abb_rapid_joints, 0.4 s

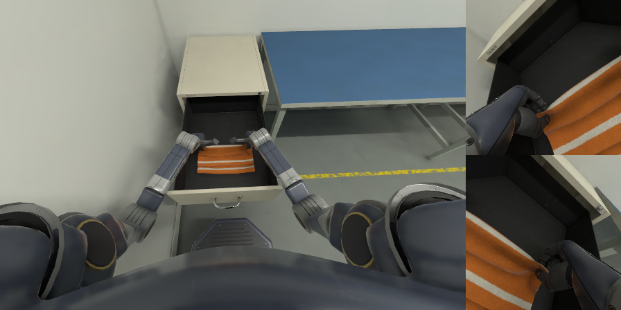R joints 17 21 -43 74 -1 -59 28, 544 -109 57, -5 0 -100, 100 0 -5, 3, tips 21 43 122, 27 62 126, 4 60 126, -13 53 121, -27 54 109. L joints 30 24 -57 76 4 -58 28, 544 135 58, -5 0 -100, -100 1 5, 3, tips 18 -43 121, 23 -61 126, 4 -61 126, -13 -54 122, -28 -56 110. Torso joints 503. Base. Head -3 60. Camera 99 -3 759, 49 -3 -87, -5 -100 0
T_ROB_R: MoveAbsJ [16.9,21.4,-42.9,74.1,-0.9,-59.3,28.2], vmax, fine, tool0;
T_ROB_R: g_MoveTo 2.5;
T_ROB_R: Set_thumb [20.8,43.2,122.0];
T_ROB_R: Set_index [26.7,61.7,126.2];
T_ROB_R: Set_middle [4.0,59.8,125.8];
T_ROB_R: Set_ring [-12.6,52.7,121.2];
T_ROB_R: Set_little [-27.5,54.2,109.3];
T_ROB_L: MoveAbsJ [30.2,23.7,-57.1,75.9,3.9,-58.3,28.4], vmax, fine, tool0;
T_ROB_L: g_MoveTo 3.0;
T_ROB_L: Set_thumb [17.9,-43.4,121.4];
T_ROB_L: Set_index [22.8,-61.3,125.8];
T_ROB_L: Set_middle [4.2,-61.4,126.2];
T_ROB_L: Set_ring [-13.1,-53.9,122.2];
T_ROB_L: Set_little [-27.9,-55.6,109.6];
Set_torso [502.7];
Set_base [0.0,0.0,0.0];
Set_head [-2.9,60.2];

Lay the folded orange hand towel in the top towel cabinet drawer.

T_ROB_R: MoveAbsJ [13.3,27.5,-41.9,64.1,4.4,-58.2,28.2], vmax, fine, tool0;
T_ROB_R: g_MoveTo 0.0;
T_ROB_R: Set_thumb [19.9,72.5,105.7];
T_ROB_R: Set_index [20.1,38.5,116.2];
T_ROB_R: Set_middle [4.6,47.9,120.1];
T_ROB_R: Set_ring [-12.6,52.6,121.2];
T_ROB_R: Set_little [-27.4,54.1,109.3];
T_ROB_L: MoveAbsJ [24.1,30.1,-55.2,65.4,10.2,-57.3,29.2], vmax, fine, tool0;
T_ROB_L: g_MoveTo 0.0;
T_ROB_L: Set_thumb [19.9,-71.5,106.4];
T_ROB_L: Set_index [20.0,-39.5,116.6];
T_ROB_L: Set_middle [4.7,-48.0,120.2];
T_ROB_L: Set_ring [-13.0,-53.3,122.0];
T_ROB_L: Set_little [-27.8,-55.5,109.6];
Set_base [0.0,-0.1,0.0];
